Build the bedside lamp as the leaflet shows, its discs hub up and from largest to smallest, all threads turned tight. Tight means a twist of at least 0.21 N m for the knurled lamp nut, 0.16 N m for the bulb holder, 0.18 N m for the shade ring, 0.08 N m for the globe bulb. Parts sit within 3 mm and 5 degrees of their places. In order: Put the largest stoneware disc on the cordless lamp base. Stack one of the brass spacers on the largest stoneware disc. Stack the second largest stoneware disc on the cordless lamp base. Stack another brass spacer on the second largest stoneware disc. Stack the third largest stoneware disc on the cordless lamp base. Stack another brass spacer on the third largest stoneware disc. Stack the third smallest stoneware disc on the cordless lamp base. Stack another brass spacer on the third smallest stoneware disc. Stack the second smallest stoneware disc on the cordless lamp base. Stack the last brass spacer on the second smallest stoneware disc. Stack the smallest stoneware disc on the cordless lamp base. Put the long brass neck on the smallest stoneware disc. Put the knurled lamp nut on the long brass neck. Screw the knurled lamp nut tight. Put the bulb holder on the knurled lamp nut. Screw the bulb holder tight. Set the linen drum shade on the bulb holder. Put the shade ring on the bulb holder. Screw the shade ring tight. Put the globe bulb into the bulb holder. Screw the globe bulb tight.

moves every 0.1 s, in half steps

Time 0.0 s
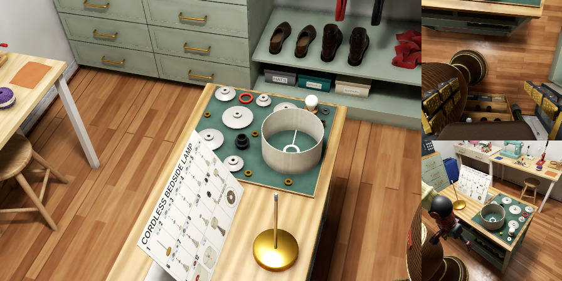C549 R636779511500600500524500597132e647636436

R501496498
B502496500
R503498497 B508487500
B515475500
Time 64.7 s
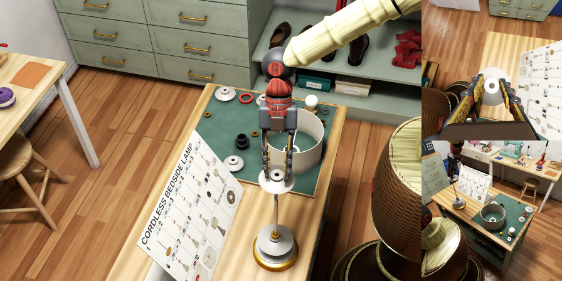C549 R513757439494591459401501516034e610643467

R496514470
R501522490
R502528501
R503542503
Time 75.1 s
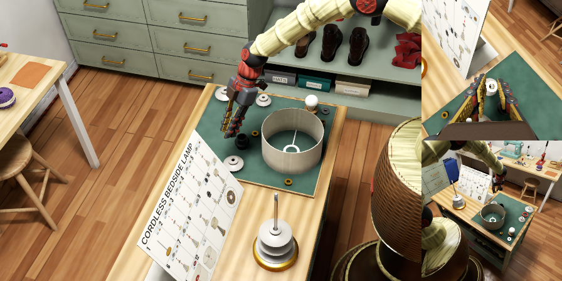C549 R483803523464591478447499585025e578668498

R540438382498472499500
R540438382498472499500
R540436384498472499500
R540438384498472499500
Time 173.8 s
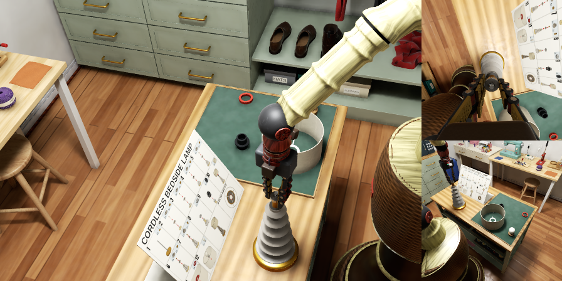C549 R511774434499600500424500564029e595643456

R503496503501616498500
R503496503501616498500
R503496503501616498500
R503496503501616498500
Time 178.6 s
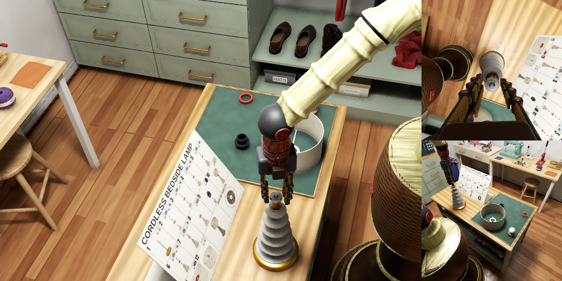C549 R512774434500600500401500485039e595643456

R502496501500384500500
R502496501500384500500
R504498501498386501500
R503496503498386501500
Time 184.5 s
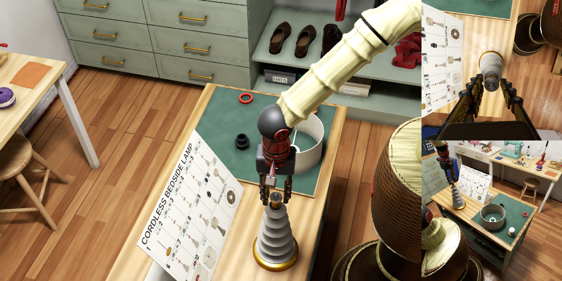C549 R511775434500600500599500488039e595644456

R503494503500384500500
R503496503500384500500
R502498501500384500500
R502498501498386499500
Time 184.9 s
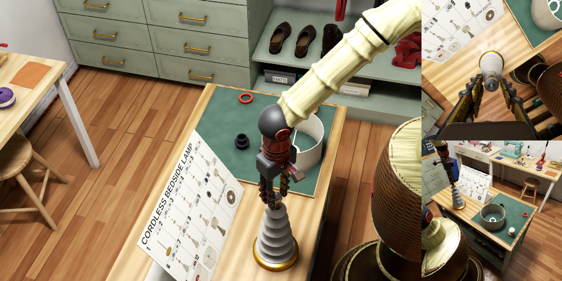C549 R512775434500600500576500565039e595644456

R502496501498386499500
R503496503500384500500
R503496503499384502500
R504496501499384502500
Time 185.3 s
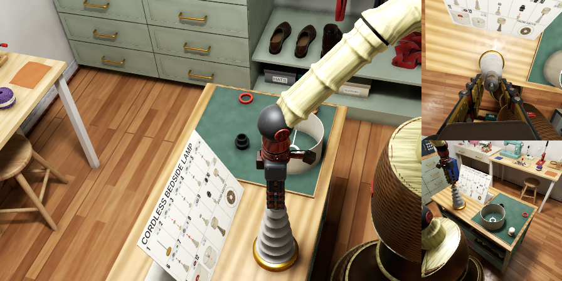C549 R512775434500600500504500600039e595644456

R504496501500384500500
R503498503500384500500
R501498502498384499500
R501496502498384499500
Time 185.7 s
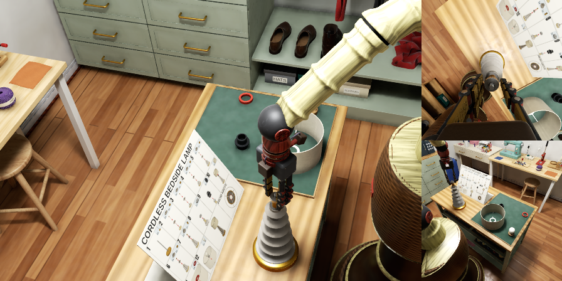C549 R512775434500600500429500570039e595644456

R502496501499384502500
R504496501499384502500
R504496501499386502500
R501496502500386500500
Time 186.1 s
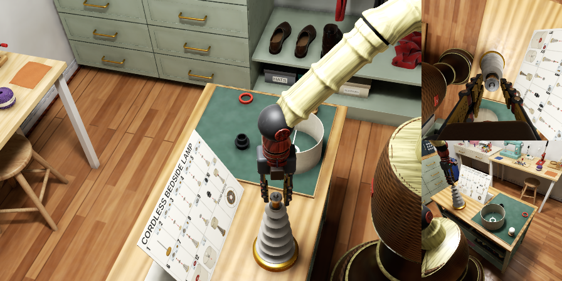C549 R512775434500600500400500495039e595643456

R501498502500384500500
R502498501500384500500
R504496501498384501500
R504496501498384501500
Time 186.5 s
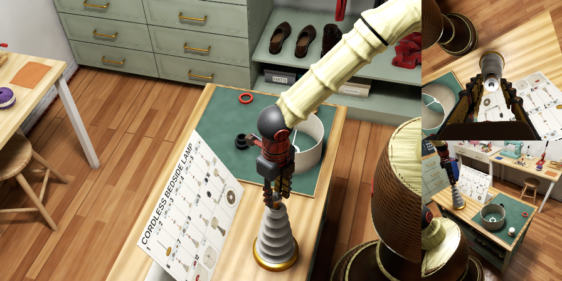C549 R511775434500600500436500423039e595644456

R503496503499388502484
R503496503500408500500
R504496501500432500500
R502498501500462500500
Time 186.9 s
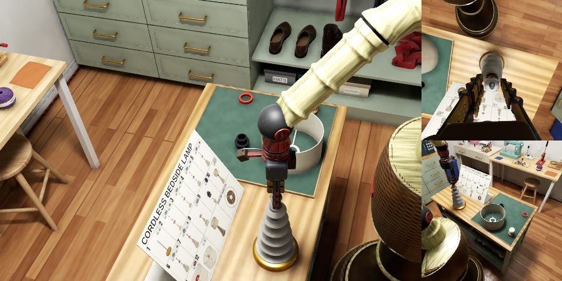C549 R512775434500600500497500400039e595643456

hold
hold
Re500508500
hold
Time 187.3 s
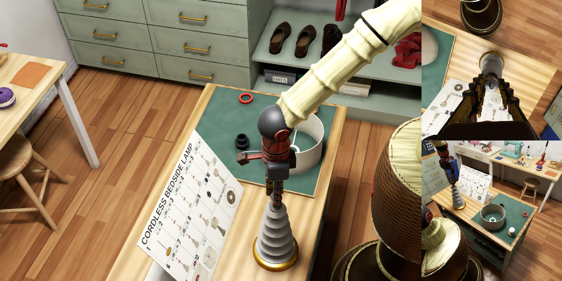C549 R511775434500600500503500400029e595644456

hold
hold
R503496503500528500490
R503496503500558500500
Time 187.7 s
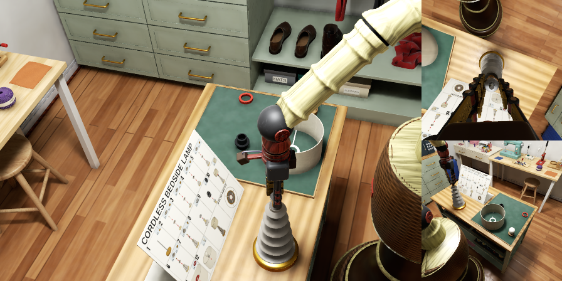C549 R511775434500600500496500400029e595644456

R503496503500588500500
R503496503500604500500
R503496503500614500500
R503496503500616500500
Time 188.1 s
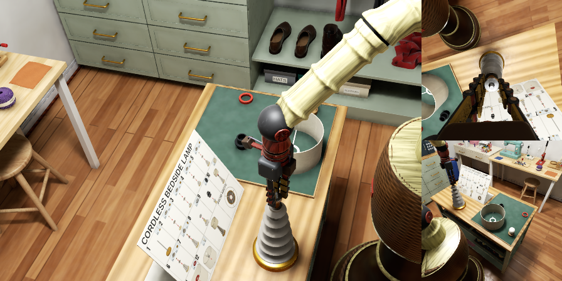C549 R511775434500600500433500426029e595644456

R504496501500616500500
R504496501501616498500
R504496501501616498500
R504496501501616498500
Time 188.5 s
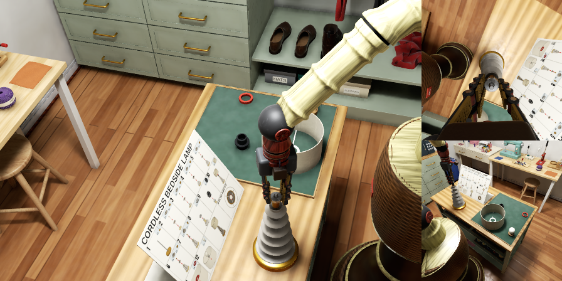C549 R512775434499600500400499499029e595644456

R504496501501616498500
R504496501501616498500
R504496501501616498500
R502496501501616498500
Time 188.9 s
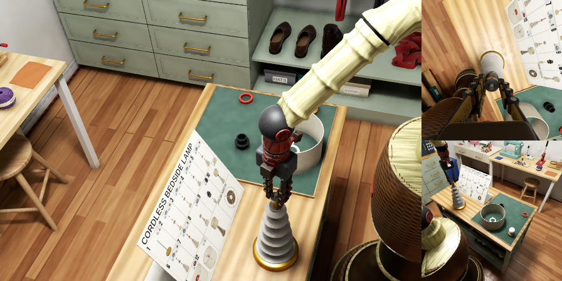C549 R512775434500600500432500573029e595644456

R502496501501616498500
R502496501500616500500
R501496502500616500500
R501496502500616500500
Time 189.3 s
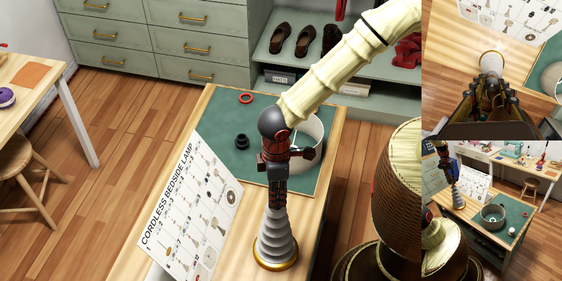C549 R512775434500600500508500600029e595644456

R501496502500616500500
R501496502500616500500
R501496502502616501500
R501496502502614501500
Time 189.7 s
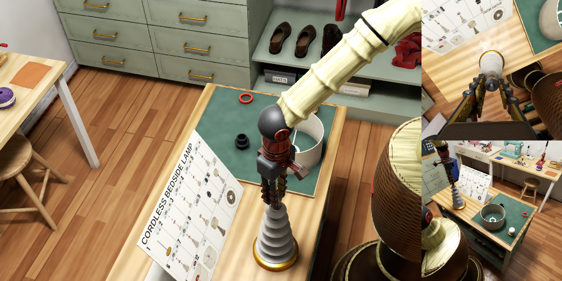C549 R512775434500600500579500562029e595644456

R501496502500614500500
R501496502501616498500
R501496502501616498500
R501496502501616498500
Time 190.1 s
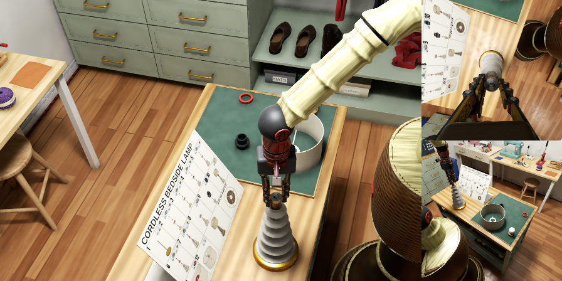C549 R512775434500600499599500484029e595644456

R503496503502616499500
R503496503501612498510
R503496503501594498500
R503496503500568500500
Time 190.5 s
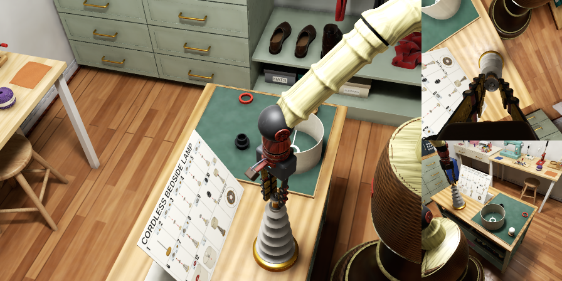C549 R512775434500600500560500420029e595644456

R503496503500536500500
R504496501500514500500
hold
hold
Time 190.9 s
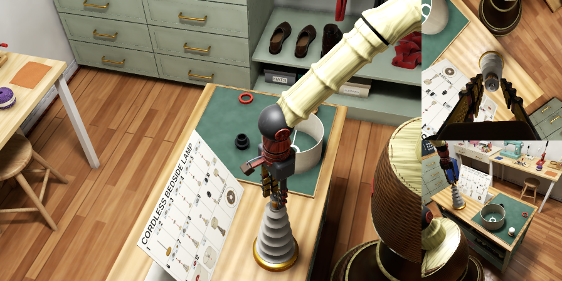C549 R512775434500600500546500411039e595644456

hold
Re494512500
hold
hold
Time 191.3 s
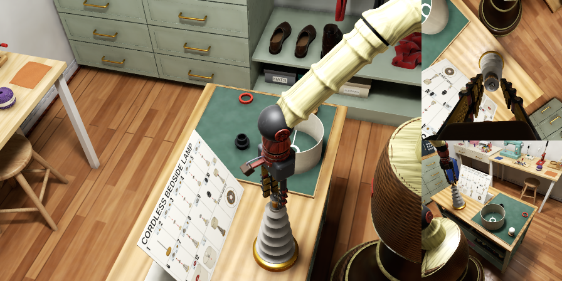C549 R511775434500600500546500411039e595644456

hold
R504498501500472500500
R502498501500442500500
R502496501500412500500
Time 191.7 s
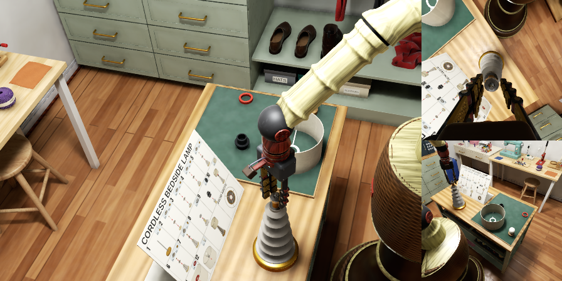C549 R512775434500600500562500422039e595644456

R502496501500396500500
R504496501498388499500
R504498501498386501500
R504496501498384501500
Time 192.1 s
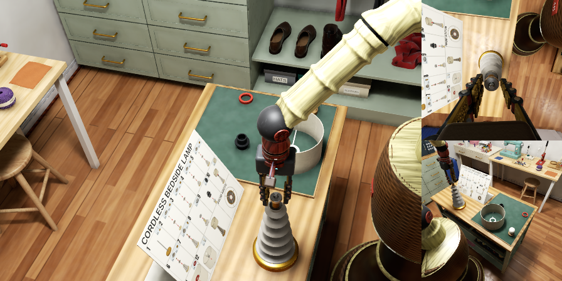C549 R511775434500600500599500487039e595644456

R506496502499384502500
R506496502500384500500
R506498502500384500500
R503496503500384500500
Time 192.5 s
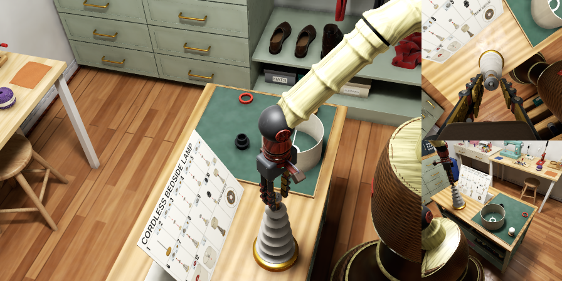C549 R512775434500600500576500565039e595644456

R503496503499384502500
R505496504499386502500
R505498505500386500500
R503496505500384500500
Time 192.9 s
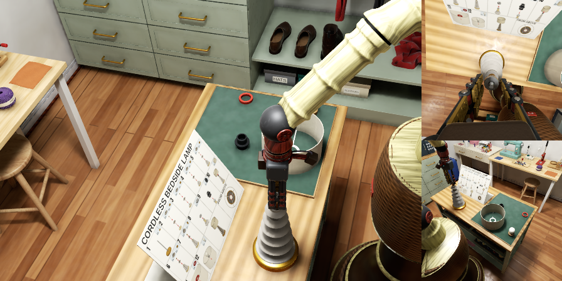C549 R513775434500600500505500600039e596644456

R501496504498384499500
R503496505498384499500
R503496505500386500500
R500496506499386502500
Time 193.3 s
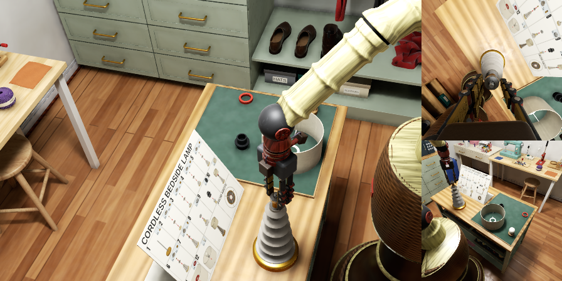C549 R512775435501600500430500571039e595644456

R499496504499384502500
R499498504499384502500
R499498504500384500500
R497498503500386500500
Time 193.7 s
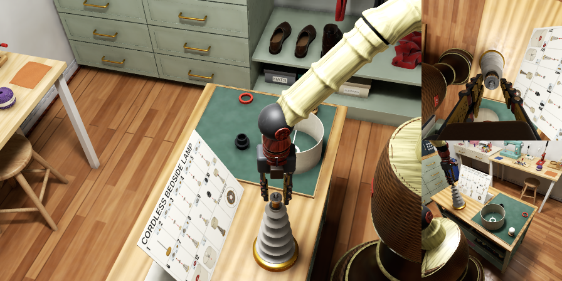C549 R512775435500600500400500496039e595644456

R498496501498386499500
R498496499498384501500
R498496499499388502484
R500496500499408502500
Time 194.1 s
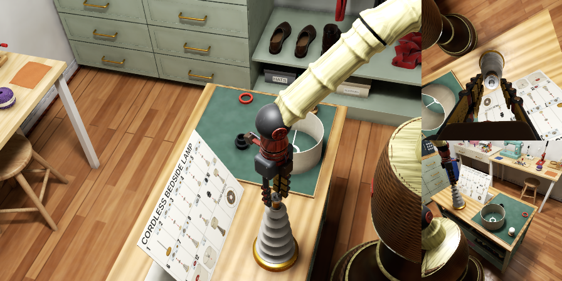C549 R510775435500600500434500425039e594644456

R501496498500432500500
R502496501500462500500
hold
hold
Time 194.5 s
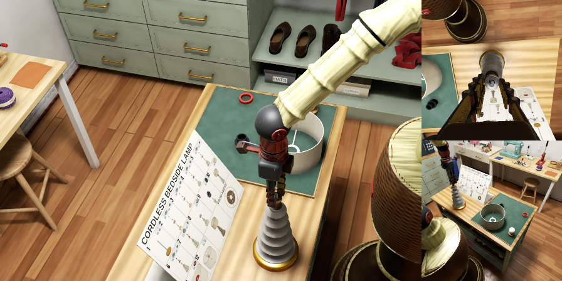C549 R510775434500600500461500408030e594644456

R503496503
hold
hold
R505496504500528500490
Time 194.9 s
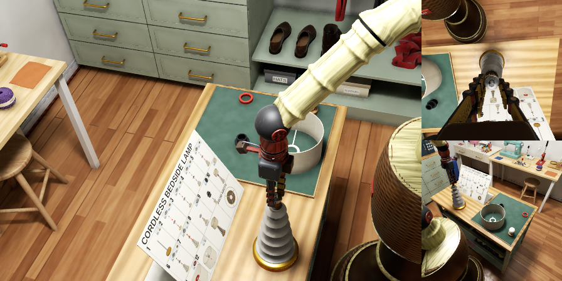C549 R510775435500600500461500408029e594644456

R505496505500558500500
R507496506500586500500
R507496506500604500500
R509496505500612500500
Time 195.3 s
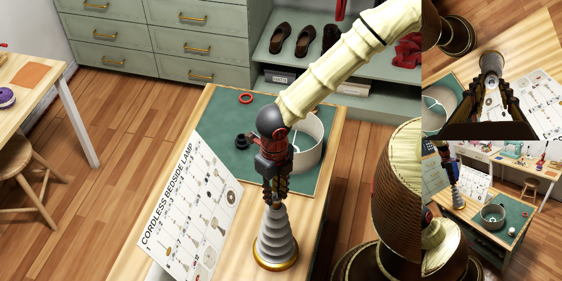C549 R511775435500600500418500442029e594644456

R509496505500614500500
R510496503500614500500
R510496503501614498500
R508496500501614498500
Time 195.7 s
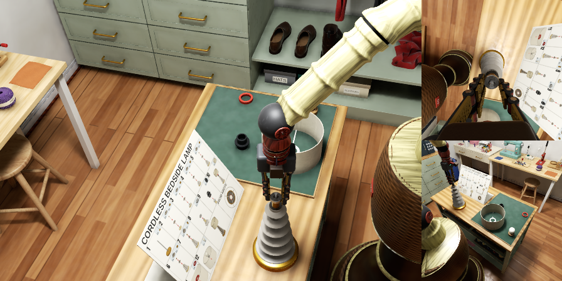C549 R512775435500600500400500509029e596644457

R508496500501614498500
R509496498501614498500
R507496498501614498500
R505496497501614498500
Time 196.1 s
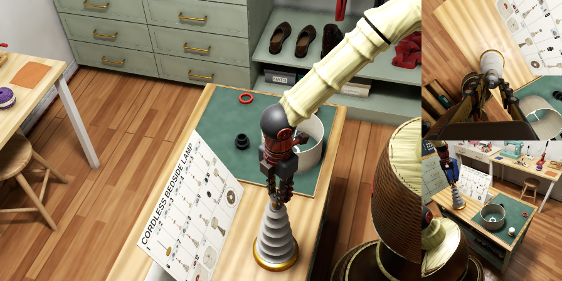C549 R513775435500600500447500585029e596643456

R505496497500614500500
R503496497500616500500
R503496497500616500500
R501496496500614500500
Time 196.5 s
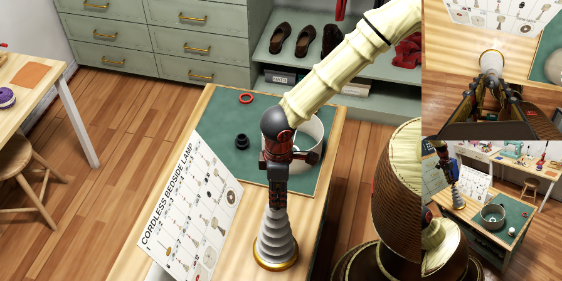C549 R513775434500600500525500597029e596643456

R501496498500614500500
R499496498500616500500
R498496499500616500500
R498496499502616501500
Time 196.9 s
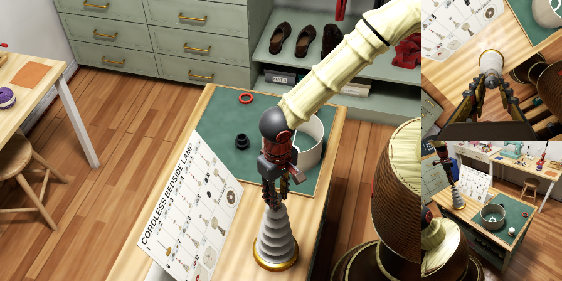C549 R512775433500600500587500549029e595644456

R498496501502614501500
R500496500500596500500
R499496502500570500490
R502496501500540500490
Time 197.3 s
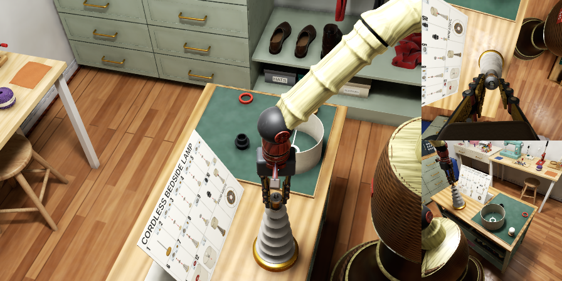C549 R511775433500600500599500490029e594644455

R502496499500516500490
hold
hold
hold
hold
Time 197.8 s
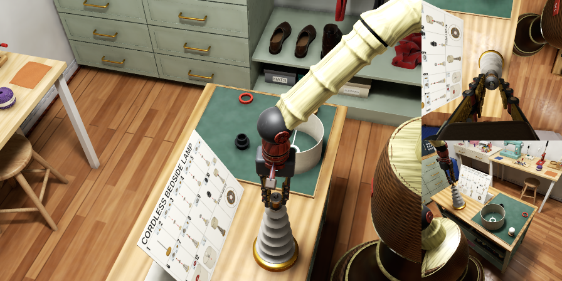C549 R511775433500600500598500479029e594644455

R502496501500516500500
R502496501500530500500
R501496502500526500500
hold
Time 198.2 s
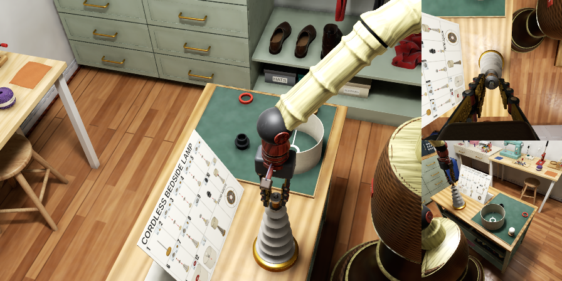C549 R511775433500600500594500466030e594644455

hold
R503496503500502500512
hold
hold
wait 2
